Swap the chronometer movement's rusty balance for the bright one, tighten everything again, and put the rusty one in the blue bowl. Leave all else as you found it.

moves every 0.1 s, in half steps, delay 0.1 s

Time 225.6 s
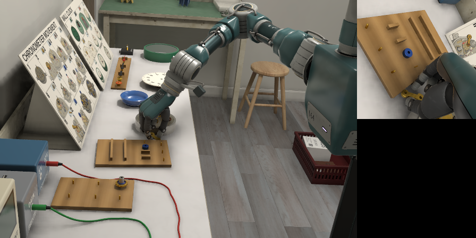C525 R493652544502599512416508446006t515532624i515561625m506543574r490540566l478539560e559579614

R500498497504508501500
R494498495503512503500
R492498493502514501500
R490498494500516500500i500501500
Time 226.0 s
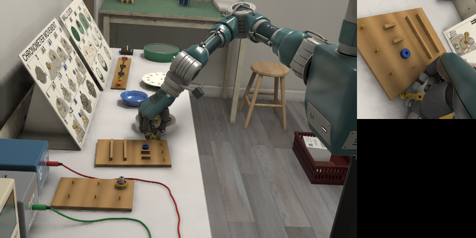C525 R492652544502599513413508452007t515531624i515562625m506543574r490540566l478539560e558578614

R488498495500516500500
R487500497500514500500
R487500497500510500500
R484500497500510503500t500502500
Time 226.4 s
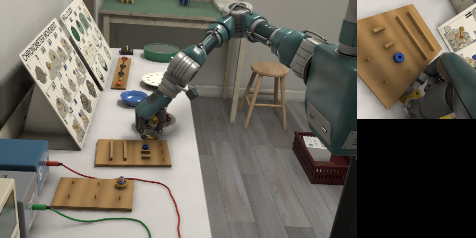C525 R490652543504599513408509461008t515530625i516562625m506544574r490540566l478539560e555578612

R484500497500510503500t500506499i500496499m500500499r500500499l501500499
R486498498499508504500t500501500i500500501m501500500r500500499l501500500
R487500500498506506500i500501501r501500500
R487500500496506510500t500498500r500500501
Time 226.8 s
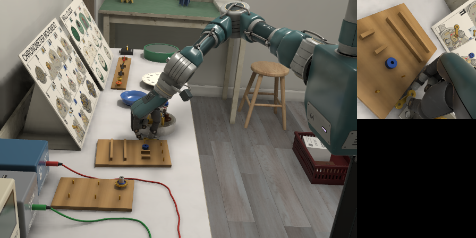C525 R486652543503599512406507467004t515533624i516561626m506543574r490540566l479539560e552578610

R487500500496506510500
Rt500499500m499500500
hold
hold
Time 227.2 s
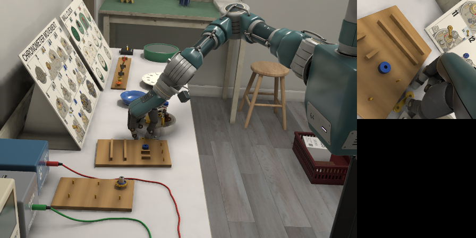C525 R483652543498599510405501469007t515531624i516562626m506543574r490540567l479539560e552579611

R503500500499494502500
R503500500497484500500t500502500i500498499
R503500500496476499500t500504499i500495498r500500499l500500499
R502500501494470498500t501508498i501491497m500500497r500500497l500500498
R502498501493468499500t502511497i502489497l500500497
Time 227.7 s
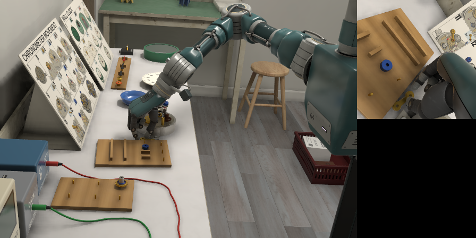C525 R484652543498600509408501461004t515533624i516559625m506543574r490540566l479539560e554579612

R503496500493468499500t501508498m500500497r500500497l501500497
R503498500494476500500t500501500i500499500m500500497r500500497
R503498500496484499500m500500497r500500497l501501498
R503498500498492499500m500500497r500500497l500500498
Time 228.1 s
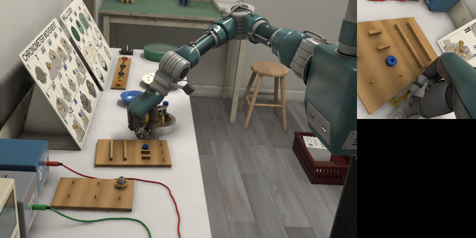C525 R483652543497600503418500442000t516539623i517553623m506544570r490540562l479539556e558579614

R503498497500496500500m500500497r500500497l500500498
R503500497m500500497l500500498
R503502497m500500497r500501498l500501498
R503504497m500501498
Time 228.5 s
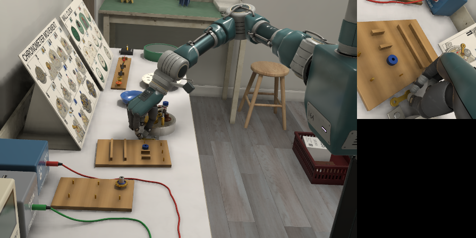C525 R484652543497600503421499439000t515539623i517553623m506544567r490540559l479540554e558580614

R501506498r500502500
R494504500t500502500i500499500r499502500l500501500
R489504504t500503499i500497499
R482504506t500504499r500501499
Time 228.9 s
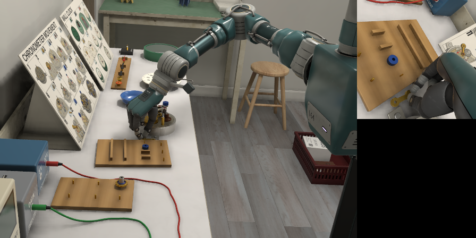C525 R483652543497600503421499439000t515539623i517553623m506545565r490542558l479541552e557580614

R483504507t501505498i501495498m500500499l500500499
R483504507r500501498
R485504505m500500499
R482504506t500506498m500500499l500501499
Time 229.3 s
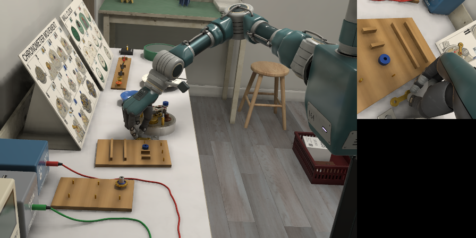C525 R480652545497600502421499439000t516539623i517553623m506545564r490543557l478541552e556579613

R481504507t500507498i501494498
R479504509
R479504509
R478504510t500506498
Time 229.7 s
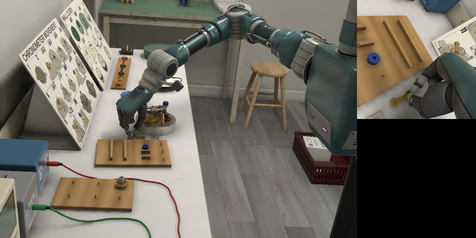C525 R475652546497600502421499439000t516538623i517552623m506545563r490543556l478542551e554579611

R478504507t500505499i500496499
R479504509t500503499i500498499
R481502507t500502499i500499499
R489492506t500501500i500501500m500500501r500499501l501499501
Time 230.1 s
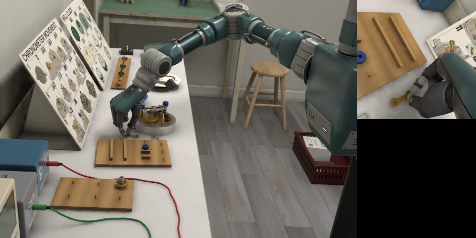C525 R471652548497600502421499439000t516538623i517552624m506545563r490543556l478542551e551579610

R496482502t500499500m500500502
R503476500500494500500i500502501r500498502l500499501
R505478497500484500500t500496501i499506501m500497505r500497504l500499503
R508482497500474500500t500494501i499508501m500499505r500499505l501498507
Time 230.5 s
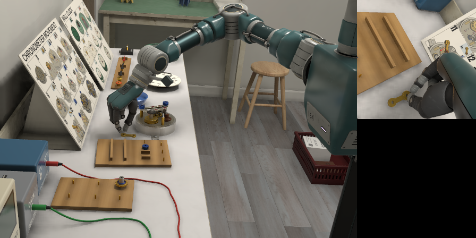C525 R469649549497600503421500438000t516538623i517554624m506545565r490542557l478541552e551579610

R508482497500468500500t500494501i499507501m500500507r500500504
R507480498500466500500t500495501i499505501m500501505r500500502
R508478497500464500500t500496501i499504501m500499503r500500502l500500502
R510478498500462500500i499503500m500500502r500500502
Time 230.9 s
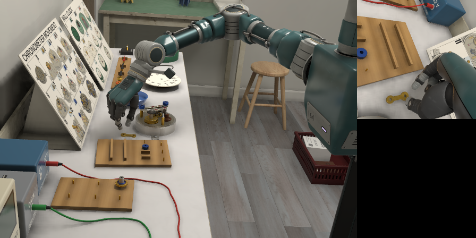C525 R470646549497600502436500423006t515532624i516562625m506544572r490540563l479539558e552579610

R511478496500462500500r500500502
R508476497500462500500t500497500i500503500r500500502
R508478497500464500500t500498500i500502500e485496490
R508480497500464500500t500496500i500504500
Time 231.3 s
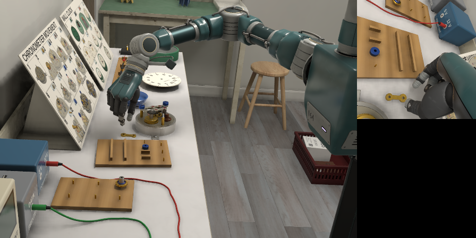C525 R471641548496600501458499409011t515529625i515565625m506544574r490540565l479539560e550580609

R508480497500468500500t500498500i500502500
R507484498500474500500t500497500i500503500
R505490497500482500500
R504494498
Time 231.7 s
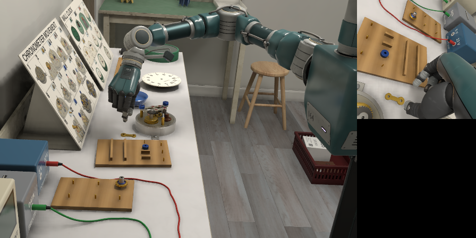C525 R472638548496600500479499402016t515525625i515568625m506544574r490540566l479539560e548580608

hold
hold
hold
hold
hold
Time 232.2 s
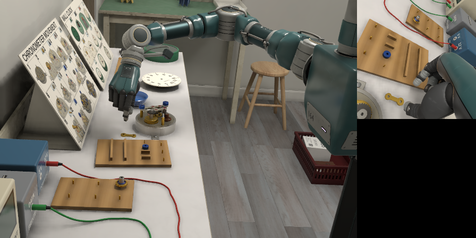C525 R473637548496600500483499401018t515524625i515570625m506544574r490540566l479539560e547580607

R504500498
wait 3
Rt500499500i500502501
Rt500491501i499511502
Rt500479501i499523501
Rt500470499i500528498
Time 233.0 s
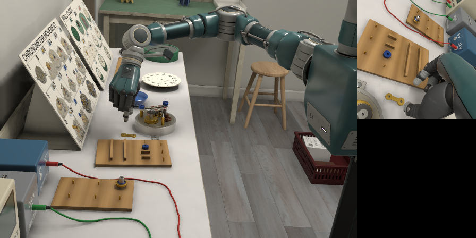C525 R473637548496600500483499401022t515521625i515574627m506544574r490540566l479539560e548580607

Rt500474497i501523496
Rt500484497
hold
hold
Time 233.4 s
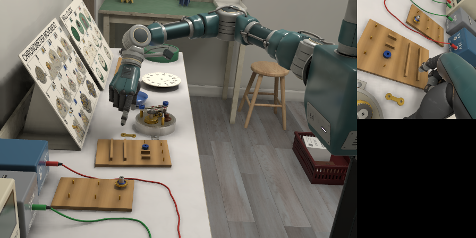C525 R473637548496600500483499401069t515490624i515604624m506544574r490540566l479539560e548580607

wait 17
R501502498501498498500t500503501i500498501
R503504500501496498500i499495502
R504504498t500504501
R504504498500496500500t500504501i500494501
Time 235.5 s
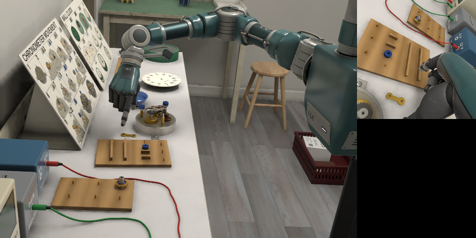C525 R473638548497600500484500401069t515490624i515603624m506544574r490540566l479539560e547580607

R503504497500496500500t500505501
R501506498498496499500t500506501i500496501m500500499r500500499l500500499
R501506498t500501500i500499500m499500500r500500501l501500500
R503506500501496498500t500503500i500497500m500500501r500500501
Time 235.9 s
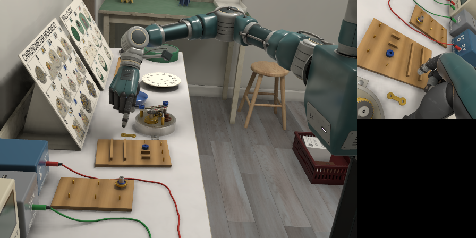C525 R473639548497600500487499401060t515496625i515597626m506544574r490540566l479539559e546580607

R504504498t500502499i500498499m500500501
R504504498500496500500t500505499i500497499
R504504498500496500500i500497500
R503504500t500504499i500495496
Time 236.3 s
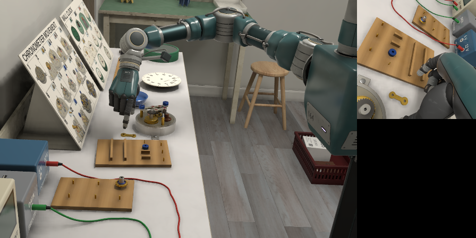C525 R473640548498600500489500401054t515500624i515593625m506544575r490540567l479539560e546581606

R503504497501496498500t500506495i500494495
R503506497t500506493i500495492
R503506497500496500500t500504493i500496492
R503506500500496500500t500505492i500496492
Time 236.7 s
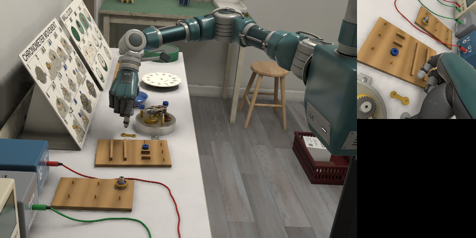C525 R473642548499600500492500400043t515507620i515585620m506544575r490540567l479539560e545581606

R503504500t500506492i500496494
R503504500501498498500t500506498i500496500m500500498r500500499l500500499
R504504498501496498500t500502496i500498497m500500499l499500500
R504504498t501503496i501496496
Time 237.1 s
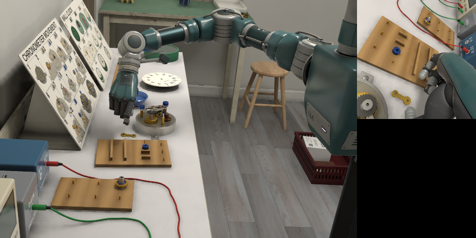C525 R473643548499600500494500400033t515514611i515580612m506544574r490540566l479539560e544582605

R503504497500496500500m500500501
R501504498t501504497i501497498l501500500
R503506497500496500500t500504499i500495500
R504506498t500505500i500495500
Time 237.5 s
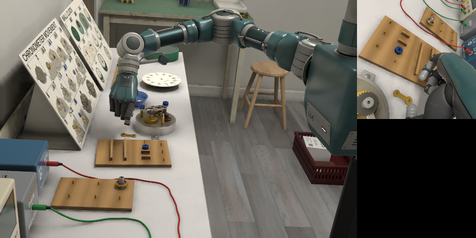C525 R473644548499600500496500400027t517517607i516576608m506544574r490540566l478539560e544583605

R504512498500498500500t500504500i500495500
R503518500500498500500i501495500
R501526498i501495500e492504493
R501526498t500502500
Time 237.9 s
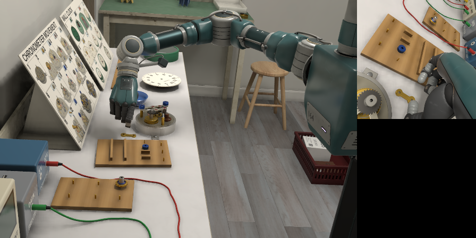C525 R474647549500600500498500400019t516523607i517569608m506544574r490540566l479539560e543584604

R503518497t501503500
Rt501504500
Rt500501499i500498499m500500499
Rt500504498i500494497m500500497r500500498l500500498
